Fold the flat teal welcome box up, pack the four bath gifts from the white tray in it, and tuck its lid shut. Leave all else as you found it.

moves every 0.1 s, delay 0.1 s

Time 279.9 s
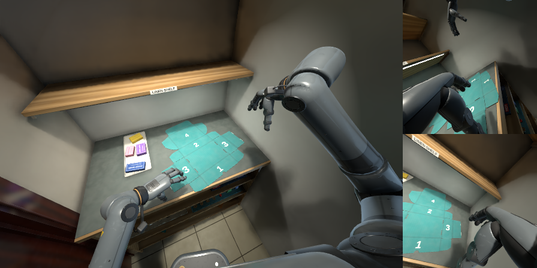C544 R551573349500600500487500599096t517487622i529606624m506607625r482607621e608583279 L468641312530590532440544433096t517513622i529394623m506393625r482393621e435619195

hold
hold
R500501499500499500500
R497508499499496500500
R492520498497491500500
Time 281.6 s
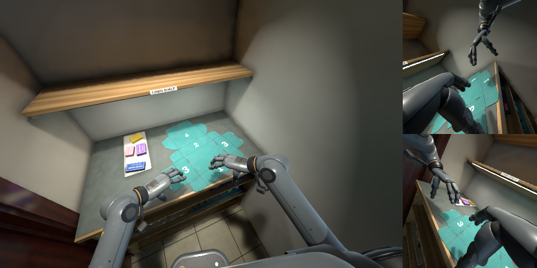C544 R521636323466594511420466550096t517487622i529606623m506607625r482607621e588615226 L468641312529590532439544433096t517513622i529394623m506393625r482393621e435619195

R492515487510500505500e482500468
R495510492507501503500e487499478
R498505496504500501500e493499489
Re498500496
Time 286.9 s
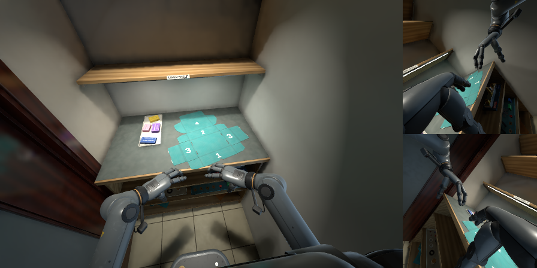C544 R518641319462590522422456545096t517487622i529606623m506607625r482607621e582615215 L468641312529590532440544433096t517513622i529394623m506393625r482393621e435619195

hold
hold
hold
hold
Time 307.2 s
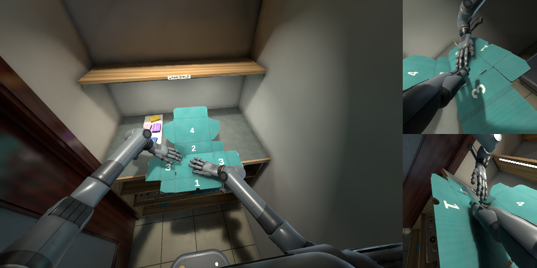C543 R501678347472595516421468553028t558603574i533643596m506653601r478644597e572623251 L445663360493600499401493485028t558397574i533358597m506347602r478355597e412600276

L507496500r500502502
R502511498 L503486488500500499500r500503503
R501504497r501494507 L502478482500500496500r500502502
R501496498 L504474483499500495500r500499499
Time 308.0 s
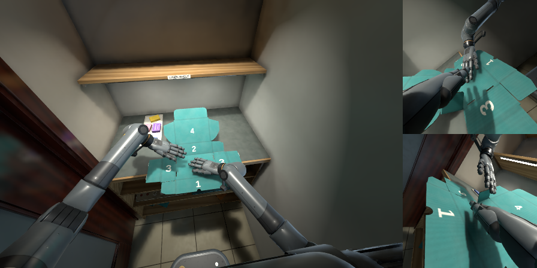C544 R503672346475596511420473553023t558603574i533643596m506642613r479638604e575622250 L452648355504600497401504487028t558397574i533357596m506347602r478356597e410601272

R540476501496505496500m500507494r499505494 L532531524497502497500
R540476501495505496500m500511490r499505495 L531532523498502498500
R539475501496504496500 L526532516500500499500
R538475500496505496500m500506494e517493497 L520531508
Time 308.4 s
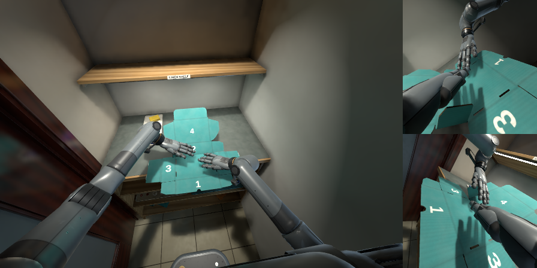C544 R520662346482598507423481561026t558603574i533643596m506647608r478644598e584618247 L465661364509599492401508490028t558397574i533357596m506347602r478356597e425597285

R536473501496506496500m500504495r500501499e514493499 L513524497501498501500
R534470502495506496500r500501498e514492502 L509515488
R529466504495507496500 L506511484500498499500
R523465506495508496500 L505510485500497499500
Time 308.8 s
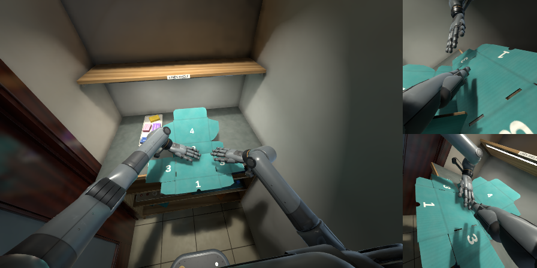C544 R536649347487599502428489568028t558603574i533643596m506652602r478645597e590615248 L471670363508599493401508487028t558397574i533357596m506347602r478356597e427600282

R517471507496507497500r500501498 L505512487499495499500
R512478506497506498500r500501498 L503513489499493499500
R506489504r500502497 L502515490498492499500
R501497503499501500500 L500517490497492499500m500503503
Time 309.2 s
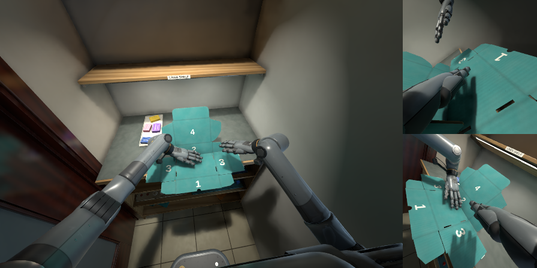C543 R543637349491600499435495576028t558603574i533643596m506653602r478642600e592613252 L473672359509600496403508479029t558397574i533357596m506346601r478356597e424606275

Rr500503497 L500518493497494498500m500503503
L499518495m500503503
Rr500503497 L498517497496499499500m500503503r500501502
Rr500502497 L498515498
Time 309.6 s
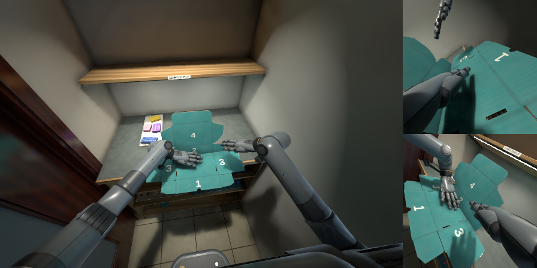C543 R543637349491600498435495576028t558603574i533643596m506653602r478644598e592613253 L474673357510599499405510471030t558397574i533357596m506344598r478354595e423610272

L498514499494501500500m500504505r500502503
L498514499m500504504r500502502
Rr500501498 Lm500504505r500501502
Rr500501498 Li500501501m500505505r500502502
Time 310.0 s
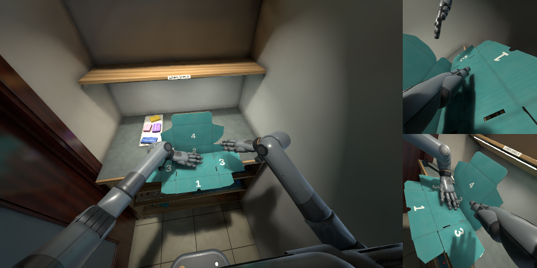C543 R543637349491600498435495576028t558603574i533643596m506653602r478643599e592613253 L474674357511599500405510471030t558397574i533357596m506344597r478354595e423610271

R500502504r500502497 Lm500507508r500503504
R500503506 Lr500504504
Rr500503497 Li500501501m500507509
R499503505 Lm500507509r500502503
Rr500503497 Lm500508510r500504504
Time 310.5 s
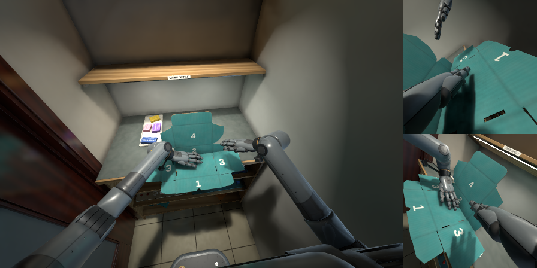C543 R543637350491600498435495576028t558603574i533643596m506653602r478643599e592613254 L474673357511599500405511471029t558397574i533358596m506345598r478355596e423610271

Rr500502497 Lm500507509
Li500501501m500508509
Li500500501m500507508
R500501506r500501498 Li500499500r500502502
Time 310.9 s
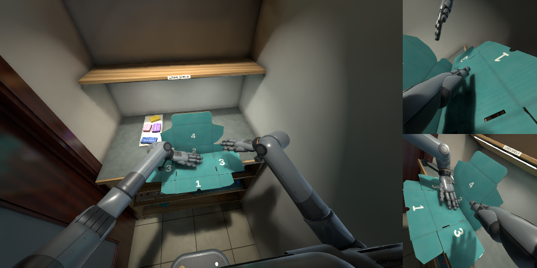C543 R543637350491600498435495576028t558603574i533643596m506653602r478643599e592613254 L475673357512599501405512471029t558397574i533358597m506346600r478356598e423610271

R499499515
R497498524 Li500499499r500502501
R495499532500499500500 Li500501500m500507507r500502501
R493500535 Lr500502500
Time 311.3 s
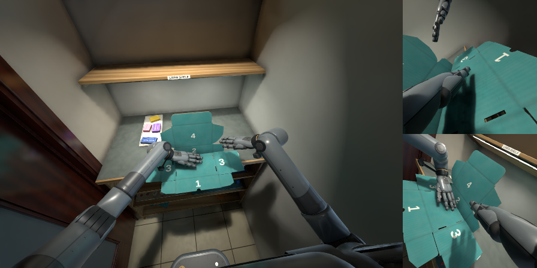C543 R542636356491600498435495575028t558603574i533643596m506653602r478642600e591612262 L475673357512599501405512471029t558397574i533357596m506346600r478357598e423610271

R492502535501500501500r500503497 Lr500501500
R497503532500499500500 Li500499499m500509509r500501499
R514505528499493495500m500501499r500503496 Lr500501499
R531507526499488491500r500502497 Lr500503500
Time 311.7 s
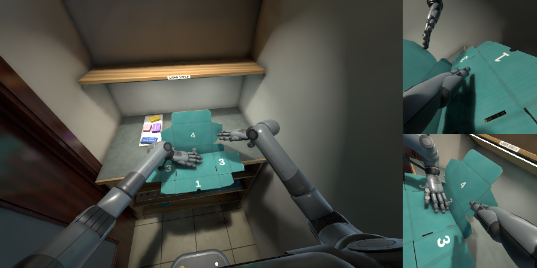C543 R540637369491600498432496573028t558603574i533643596m506651603r478644598e588609274 L475673357511599500405511471029t558397574i533357596m506346599r478356596e423610272

R538510524498486490500r500501499 Lr500502501
R536513523497485490500m500501499r500499500 Lm500510510r500501500
R528521520496485491500i500501499r500499501 Lr500501501
R521530517496486492500i500499500 Lm500510511r500501502
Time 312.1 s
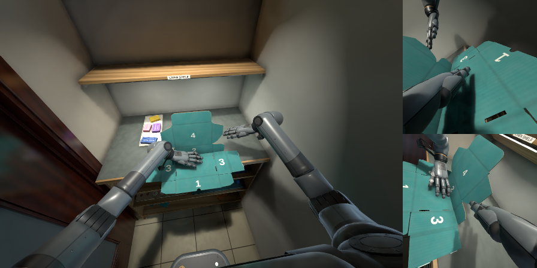C543 R556641378507600495418508557028t558603574i533643596m506653601r478644597e590600285 L474673357511599500405511471029t558397574i533357596m506346599r478357595e423610271

R516539515497486492500i500500499
R509539514498486494500i500499500
R494531511499489498500 Lm500512512r500501502
R481521508500492502500i500500501 Lm500512513r500501503
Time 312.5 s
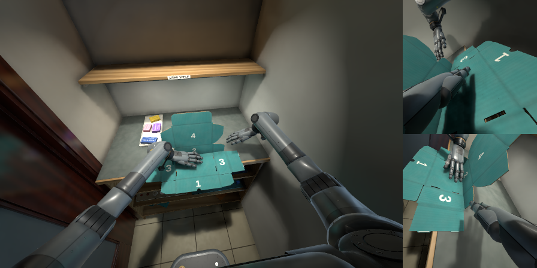C543 R562655383517598493409519538028t558603574i533643596m506653601r478644597e583597294 L475673357512599500405511471029t558397574i533357596m506345599r478357596e423610271

R475518506501493504500
R478514501502493504500 Lm500512513r500502504
R488506485500494501500 Lr500502503
R496498473499494499500i500500499 Lm500513513r500501502
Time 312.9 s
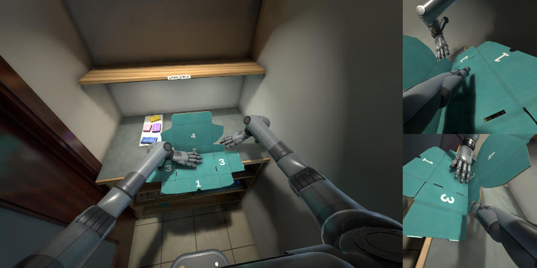C543 R553661382513599496405514528028t558603574i533643596m506653601r478644597e581599293 L475673357512599500405512471029t558397574i533357596m506346600r478356598e423610271

R496498471499492500500i500500499 Lr500501501
R490500476497491502500i500501499
R485499480491495504500i500500499 Lm500513513r501500500
R482497482486500504500i500499500 Lm500512512
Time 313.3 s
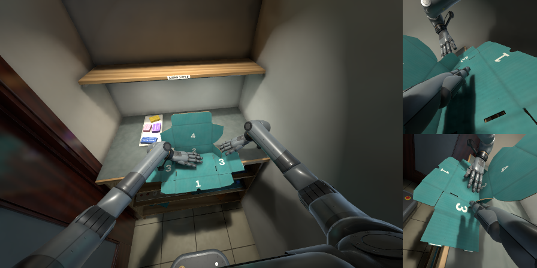C543 R550660371513599496403514519028t558603574i533643596m506653601r478644597e585602287 L474673357513599500405512470029t558397574i533357596m506346601r478356598e422610271

R480496482484502503500i500500499
R477496482485502502500i500501499
R471497483486501501500i500500501
R466499488488499500500i500500501 Lm500513512r500500499
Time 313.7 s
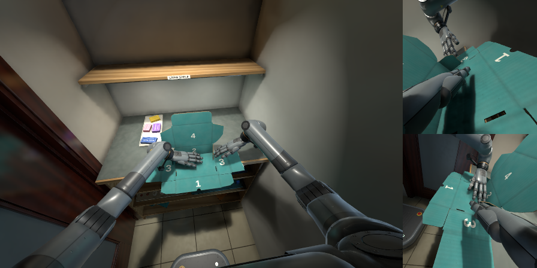C543 R540657360508596474402513517028t558603574i533643596m506653602r478644597e582604288 L474673357512599500405512471029t558397574i533357596m506346601r478356597e423610271

R465502505493499500500
R472500514 Lr500501500
R492489505501501502500 Lm500514513r500501501
R510478490504503504500 Lr500500501
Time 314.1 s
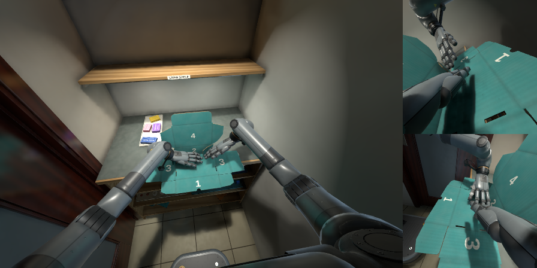C543 R528656359508594466402514515028t558603574i533643596m506653601r478644598e577603292 L475673357512599500405512471029t558397574i533357596m506346600r478356596e423610271

R519470476507507505500 Lr500501502
R517470466507510504500r500501499 L496515498r500501501
R511485459506511502500e527515443 Lm500515514r500501501
R506501456506510500500e520514439 Lm500515514
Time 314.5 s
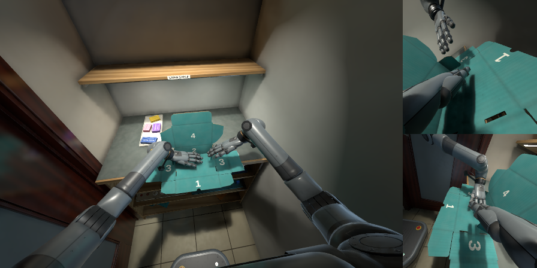C543 R534643348499597476404506527028t558603574i533643597m506653601r478645597e590608272 L474673357512599500405512471029t558397574i533357596m506347600r478356597e422610271

R504510454506509499500e516510437
R505513453506508499500e513506436 Lm500515515
R504515453505508499500e509501435 Lm500516515
R503516454505507498500e504497436
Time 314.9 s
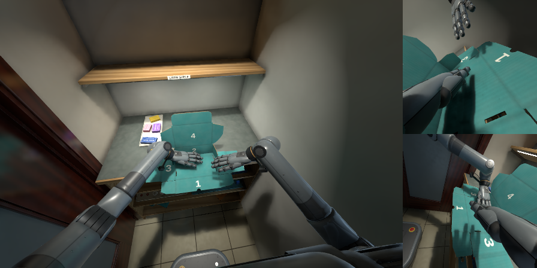C543 R537647327498599486409503541028t558603574i533643597m506653601r478645596e596611244 L475673357512599500405512471029t558397574i533357596m506347601r478356597e423610271

R500519457505506498500 Lm500515515
R498523460505505499500
R497527462505504500500 Lm500515515
R496531465504503500500 Lm500515514
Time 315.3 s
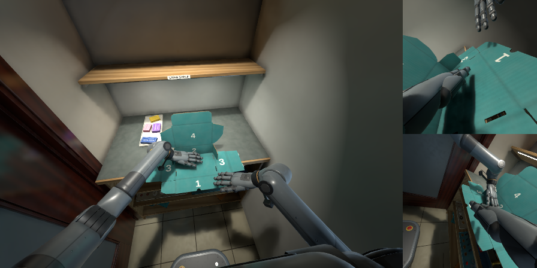C543 R537655308499600495413501549028t558603574i533643597m506653601r478645597e595607218 L475673357513599500405512471029t558397574i533357596m506346601r478356597e423610271

R495535470504502499500 Lm500516514
R494539478503502499500
R493544490501503500500e482504486
R493541504500504499500
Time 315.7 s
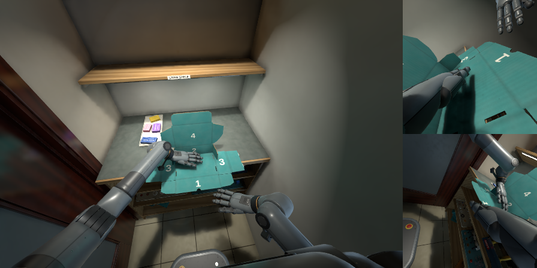C543 R535670295499600501415499552028t558603574i533643597m506653601r478645597e589605206 L475673357513599500405512471028t558397574i533357596m506347601r478356597e423610271

R491525520498504498500
R489508530497505497500
R489501534497505496500
R491495529498504496500
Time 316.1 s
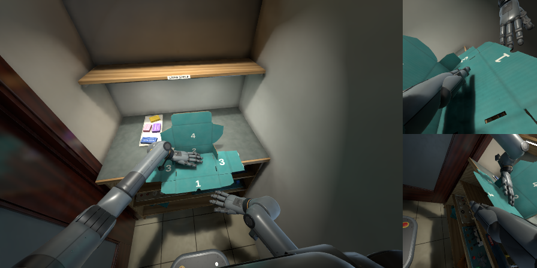C543 R531679303502600498419503558028t558603574i533643597m506653601r478645597e582613214 L475673357513599500405512471028t558397574i533357596m506347601r478356597e423610271

R496481516499500498500 Lm500515515
R501468507500497500500r500501498e506499505 Lr500499500
R503463507499495500500e510498508
R503463513500494500500e512500517
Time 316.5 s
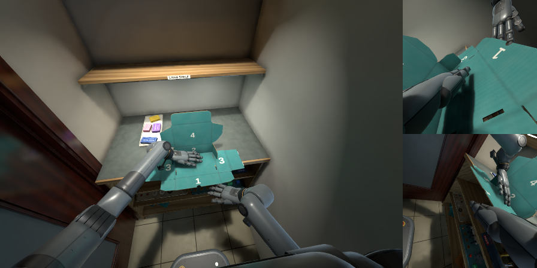C543 R531670307505600497418506557028t558603574i533643597m506653601r478642599e584614217 L474673358514599500406513470030t558397574i533356595m506345599r478355597e423610271

R501467523500493500500r500503496e511503528 Li500502502m500518517
R501474532500493501500r500504495e507506537 Li500503503
R499484540500494501500r499505495 Li500503504m500519518
R499493542500494500500 Lm500518517
